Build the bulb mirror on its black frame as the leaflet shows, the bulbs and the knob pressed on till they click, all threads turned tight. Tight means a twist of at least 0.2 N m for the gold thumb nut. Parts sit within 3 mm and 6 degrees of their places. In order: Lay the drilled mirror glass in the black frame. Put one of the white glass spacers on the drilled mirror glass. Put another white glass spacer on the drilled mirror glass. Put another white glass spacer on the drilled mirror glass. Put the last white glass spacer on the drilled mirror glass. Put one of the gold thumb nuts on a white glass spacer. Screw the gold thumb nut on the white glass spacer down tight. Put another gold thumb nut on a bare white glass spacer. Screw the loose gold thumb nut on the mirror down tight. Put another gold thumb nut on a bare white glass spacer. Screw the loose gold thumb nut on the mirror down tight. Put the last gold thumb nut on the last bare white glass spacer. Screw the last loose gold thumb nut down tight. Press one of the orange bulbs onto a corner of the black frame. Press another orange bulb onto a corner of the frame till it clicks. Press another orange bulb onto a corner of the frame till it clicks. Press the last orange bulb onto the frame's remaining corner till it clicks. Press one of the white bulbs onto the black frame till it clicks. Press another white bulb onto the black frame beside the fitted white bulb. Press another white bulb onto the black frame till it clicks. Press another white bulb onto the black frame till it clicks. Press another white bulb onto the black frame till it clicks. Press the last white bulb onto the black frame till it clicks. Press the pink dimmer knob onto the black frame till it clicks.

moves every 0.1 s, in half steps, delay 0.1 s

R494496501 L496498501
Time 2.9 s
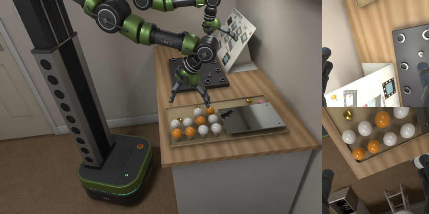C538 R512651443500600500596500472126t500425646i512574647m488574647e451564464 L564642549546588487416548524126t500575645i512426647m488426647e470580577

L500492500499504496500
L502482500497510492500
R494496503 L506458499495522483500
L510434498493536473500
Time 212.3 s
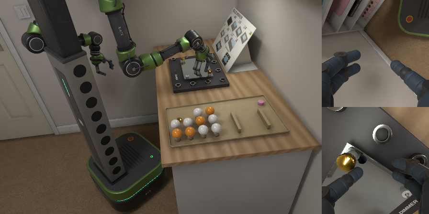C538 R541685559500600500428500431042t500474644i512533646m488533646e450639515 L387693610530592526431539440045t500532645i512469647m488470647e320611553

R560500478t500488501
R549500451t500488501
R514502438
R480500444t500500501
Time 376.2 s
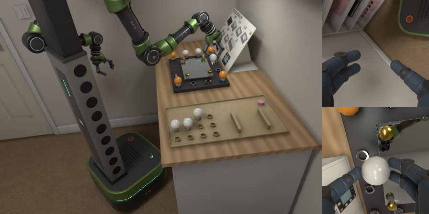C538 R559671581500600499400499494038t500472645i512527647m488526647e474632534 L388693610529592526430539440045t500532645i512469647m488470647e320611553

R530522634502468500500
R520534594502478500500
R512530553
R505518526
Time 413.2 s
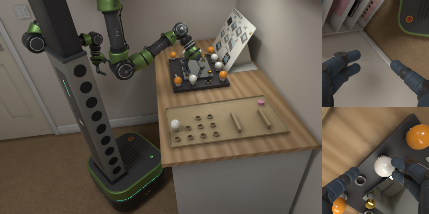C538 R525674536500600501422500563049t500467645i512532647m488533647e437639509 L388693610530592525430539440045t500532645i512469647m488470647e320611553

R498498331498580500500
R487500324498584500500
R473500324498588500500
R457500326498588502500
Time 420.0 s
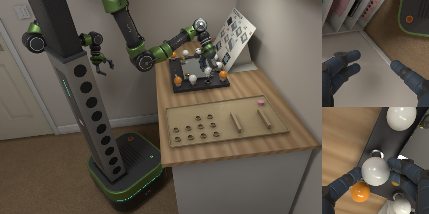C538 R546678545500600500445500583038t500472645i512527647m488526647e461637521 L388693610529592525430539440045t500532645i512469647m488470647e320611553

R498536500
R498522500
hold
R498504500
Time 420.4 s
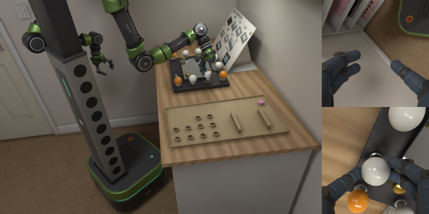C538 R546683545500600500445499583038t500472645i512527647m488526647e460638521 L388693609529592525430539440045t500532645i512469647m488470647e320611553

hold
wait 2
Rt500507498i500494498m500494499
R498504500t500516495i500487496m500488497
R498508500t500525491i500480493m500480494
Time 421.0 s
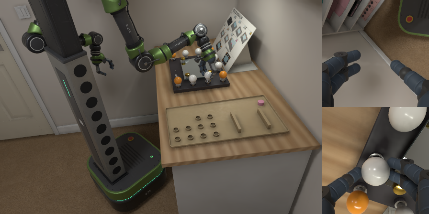C538 R546683545500600500445499583037t500472645i512526646m488526647e460638521 L388693609529592525430539440045t500532645i512469647m488470647e320611553

R498512500t500527490i500478493m500478493
R500514500t500526490
R500514500i500478493
R500514500
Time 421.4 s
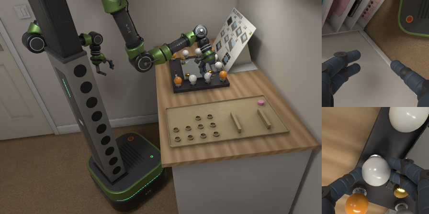C538 R546685545500600500445500583035t500474644i512526646m488526647e460638521 L388693609529592525430539440045t500532645i512469647m488470647e320611553

R498516498
R500520498
R500526498
R500530500
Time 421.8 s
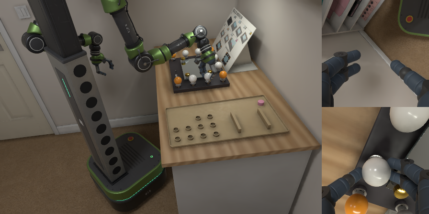C538 R546686545500600501445500583035t500474644i512526646m488526646e460638521 L387693609530592526430539440045t500532645i512469647m488470647e320611553

R500532500
R502502500
hold
R502502500
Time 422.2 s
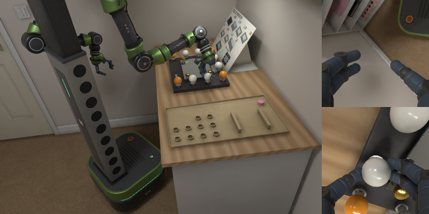C538 R546686545500600501445500583035t500474644i512526646m488526646e460638521 L387694609530592526430539440045t500532645i512469647m488470647e320611553

R502502500500500500500
hold
hold
R500500500
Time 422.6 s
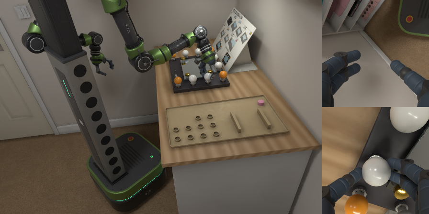C538 R546686545500600501444499583035t500474644i512526646m488526646e460638521 L388693609530592526430539440045t500532645i512469647m488470647e320611553

hold
hold
hold
hold
R500500500
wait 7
Rt500513496i500489497m500488497
Rt500499500i500499500m500499500
Rt500499500i500501500m500501500
Rt500498500i500503500m500503500
Rt500497500i500503500m500504500
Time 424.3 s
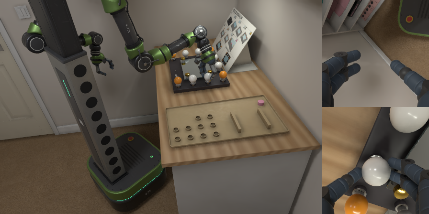C538 R546685545500600501444499583039t500472644i512528647m488528647e460638521 L388693610530592525430539440045t500532645i512469647m488470647e320611553

Rt500494501i500506500m500507500
Rt500493501i500506500
Rt500496501i500504500m500504500
Rt500498501
hold
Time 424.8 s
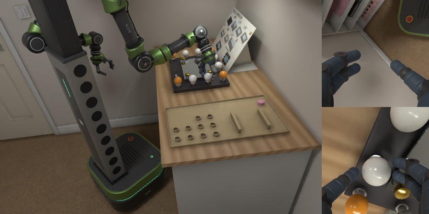C538 R546686545500600501445500583052t500465645i512534646m488534647e460638521 L388693610529592525430539440045t500532645i512469647m488470647e320611553

R498486500
R498462500
R502442498t500505500i500495500m500495500
R507434493500498500500
R524442477500494500500t500505500i500495500m500495500
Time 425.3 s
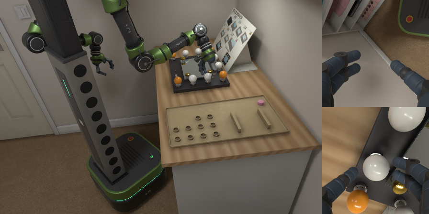C538 R546680545500600501444500583049t500467646i512532647m488533647e461638521 L388693610529592525430539440045t500532645i512469647m488470647e320611553

R547460455500486500500t500505500i500495500m500495500
R575478430500480500500t500501500i500499500m500499500
R599490407500474500500t500508498i500494499m500493499
R613496393500470500500t500502500i500497500m500497500
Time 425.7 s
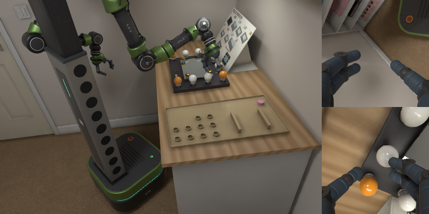C538 R552674540500600501440499580039t500472646i512528647m488528647e464637521 L388693610530592525430539440045t500532645i512469647m488470647e320611553

R623496386498468498500t500509498i500494499m500493499
R624498384498468498500t500498500i500500501m500500501
R624498382498468498500t500498500m500501500
R622500384500468498500t500496501
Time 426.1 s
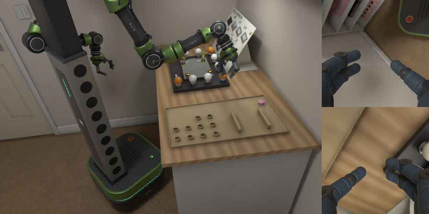C538 R570674523499600501427499569029t500478644i512524646m488523646e475634519 L388693609530592525430539440045t500532645i512469647m488470647e320611553

R622500384500468496500i500501500
R617508391500468496500
R608518398500470496500
R591536414500476498500
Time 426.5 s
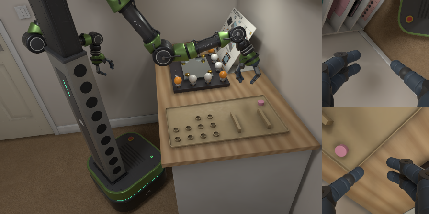C538 R590674505499600501417499555035t500474645i512525647m488525647e490628513 L388693609529592525430539440045t500532645i512469647m488470647e320611553

R569554434500482498500
R544566457500488498500
R522570478
R507558491
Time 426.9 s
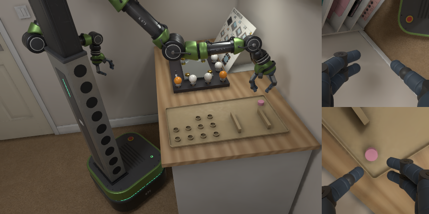C538 R603683493499600500411499545035t500473645i512526647m488525647e503619508 L388693609529592526430539440045t500532645i512469647m488470647e320611553

R500536498
R498516500
hold
R498500500500500498500
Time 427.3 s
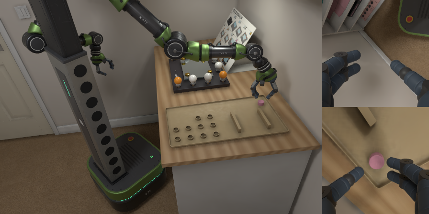C538 R604689492499600500410499544035t500473645i512526647m488525647e504618507 L388693609529592526430539440045t500532645i512469647m488470647e320611553

hold
hold
R498518502
R498536502
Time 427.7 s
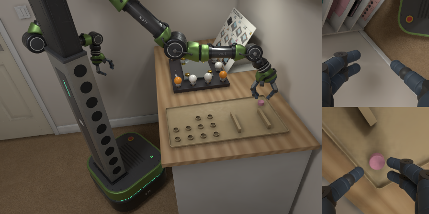C538 R604690492500600500410500544035t500473645i512526647m488525647e503618507 L388693609529592526430539440045t500532645i512469647m488470647e320611553

R498544502
R496540502
R496526502
hold
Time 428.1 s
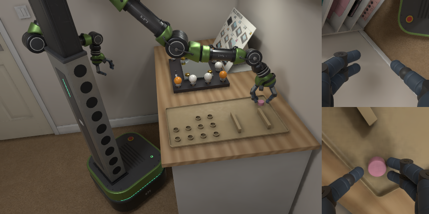C538 R604696493500600500410500544035t500473645i512526647m488525647e505617507 L388693609529592526430539440045t500532645i512469647m488470647e320611553

R498502500
Rt500504500i500495500m500496500
Rm500495500
Rt500505500i500495500
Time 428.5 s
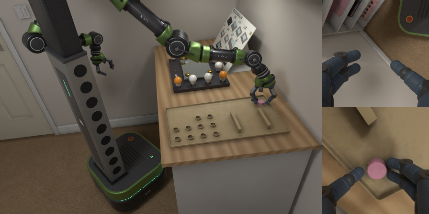C538 R604697493500600500410500544032t500475645i512524647m488524647e506616507 L388693609529592526430539440045t500532645i512469647m488470647e320611553

Rt500505500i500495500m500495500
Rt500505500i500495500m500495500
Rt500499500i500495500m500495500
Rt500502499i500497499m500498499
Rt500507497i500495498m500496498
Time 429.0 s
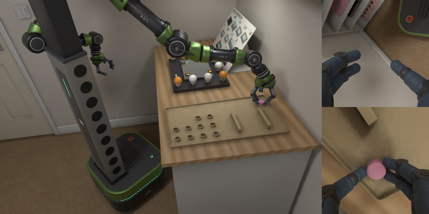C538 R604697493500600500410500544024t500479646i512519647m488519647e506616507 L388693609529592526430539440045t500532645i512469647m488470647e320611553

Rt500513496i500493497m500494497
hold
Ri500492497m500493498
Rm500492498
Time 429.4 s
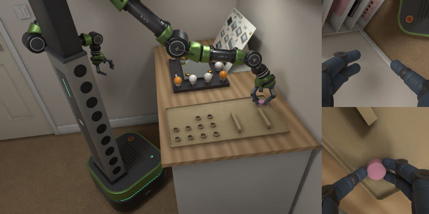C538 R604698493500600500410500544021t500481645i512519647m488519646e506616507 L388693609529592526430539440045t500532645i512469647m488470647e320611553

Rt500509497
hold
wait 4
R496496500
hold
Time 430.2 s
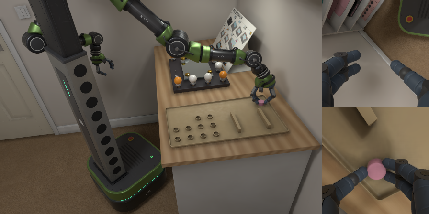C538 R604697493500600500410500544021t500481645i512519647m488519646e506616507 L388693609529592526430539440045t500532645i512469647m488470647e320611553

R496496500
hold
hold
R498470500
R498440500
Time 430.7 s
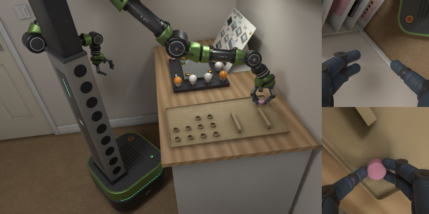C538 R604697493500600500410500544021t500481645i512519647m488519646e505617507 L388693609529592526430539440045t500532645i512469647m488470647e320611553

R496406500
R490390505500498500500
R472390523500492500500
R448404544500486500500
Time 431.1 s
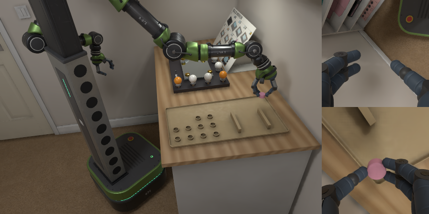C538 R603684493501600500410500544021t500481645i512519647m488519646e502619508 L388693609529592526430539440045t500532645i512469647m488470647e320611553

R417430573500476500500
R395454594500470502500
R377474608500464502500
R368486617500462502500
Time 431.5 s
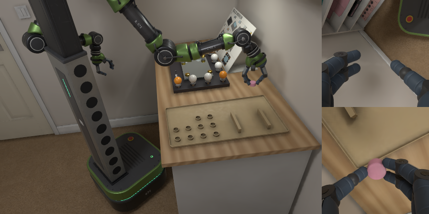C538 R589673506501600500405501530021t500481645i512519647m488519646e486629512 L388693609529592526430539440045t500532645i512469647m488470647e320611553

R364494619500462502500
R362498621500460502500
R362500621500460502500
R362502621500460502500
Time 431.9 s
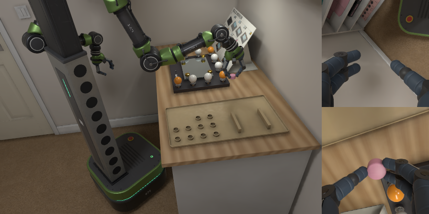C538 R571672522501600500401501512021t500481645i512519647m488519646e472635515 L388693609529592526430539440045t500532645i512469647m488470647e320611553

R362502621500460502500
R362502621502460502500
R362502621502460502500
R364500621502460502500
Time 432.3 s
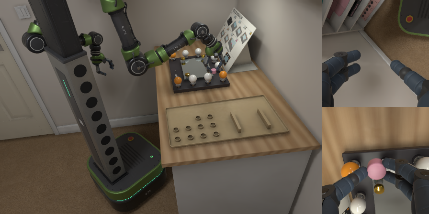C538 R547672544501600500401501488021t500481645i512519647m488519646e451639515 L388693610529592526430539440045t500532645i512469647m488470647e320611553

R364500621500460502500
R364502621500460502500
R364502621502460502500
R364502619502462502500
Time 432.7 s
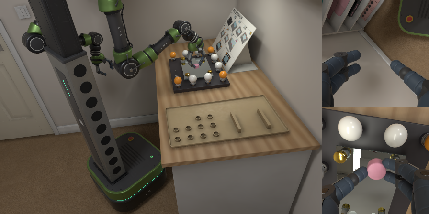C538 R529672560501600499405500469021t500481645i512519647m488519646e443639512 L388693609529592526430539440045t500532645i512469647m488470647e320611553

R366502617502462502500
R373506612502464502500
R395514594502470502500
R423524569500478502500
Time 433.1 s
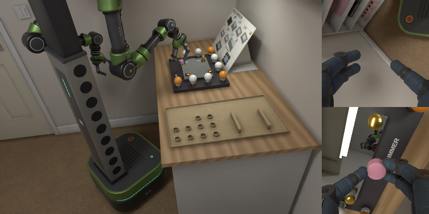C538 R507672580501600500414500449021t500481645i512519647m488519646e439639506 L388693609529592526430539440045t500532645i512469647m488470647e320611553

R452522541500486502500
hold
hold
hold
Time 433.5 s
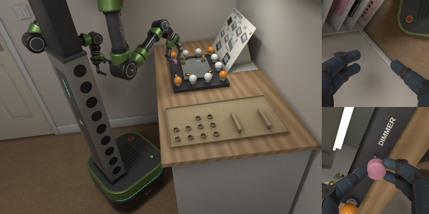C538 R501675585500600499417500444021t500481645i512519647m488519646e440639506 L388693610530592525430539440045t500532645i512469647m488470647e320611553

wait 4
R502502502
hold
hold
R500502500
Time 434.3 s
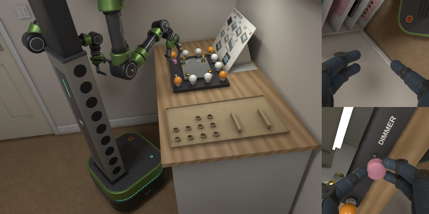C538 R501675585500600500417500444021t500481645i512519647m488519646e440639506 L388693609530592525430539440045t500532645i512469647m488470647e320611553

hold
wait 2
R500524500
R502548500
R502566500502500500500
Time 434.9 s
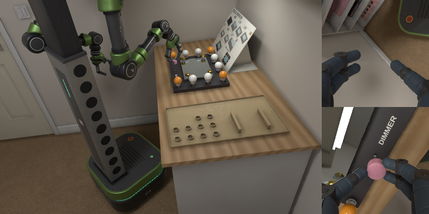C538 R501677585500600500417500444021t500481645i512519647m488519646e439639506 L388693610530592525430539440045t500532645i512469647m488470647e320611553

R502570500
R500558500
R500542500
R500524500
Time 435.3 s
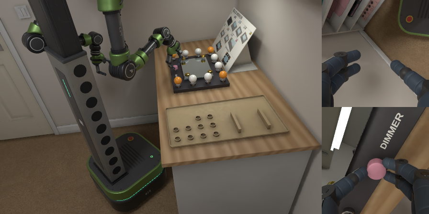C538 R501686585500600500417500444021t500481645i512519647m488519646e439639505 L388693610530592525430539440045t500532645i512469647m488470647e320611553

R500512500
hold
hold
hold
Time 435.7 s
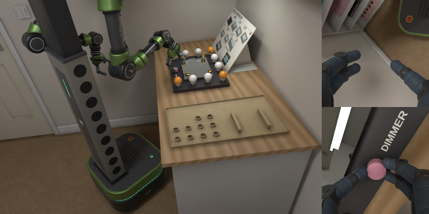C538 R501689586500600501417500444021t500481645i512519647m488519646e438639504 L388693610530592525430539440045t500532645i512469647m488470647e320611553

R500500500t500512496i500489496m500489496
R500504500t500522490i500481492m500481492
R500510500t500530484i500475488m500475488
R500514500i500475489
R500516500m500475489
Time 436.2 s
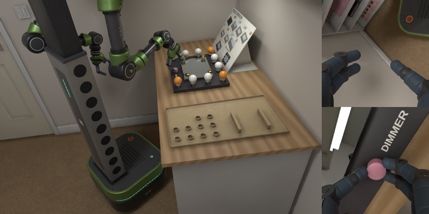C538 R501690586500600501417500444019t500482644i512518646m488518646e438639504 L388693610530592525430539440045t500532645i512469647m488470647e320611553

R500516500
R500514498
R500516498
R500520498
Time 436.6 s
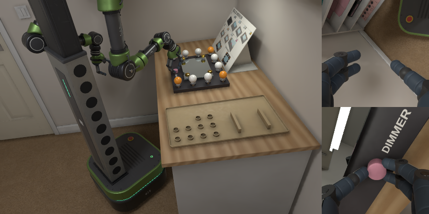C538 R501692586500600501417501444019t500482644i512518646m488518646e438639504 L388693609530592526430539440045t500532645i512469647m488470647e320611553

R500524498
R498526498
R498530498
R498530498
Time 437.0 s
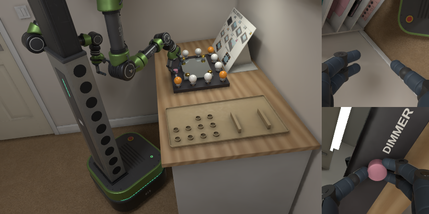C538 R502693586501600501417501444019t500483643i512518646m488519646e439639504 L387693609530592526430539440045t500532645i512469647m488470647e320611553

R502500500500500500500
R500500500498500502500
hold
R500502500
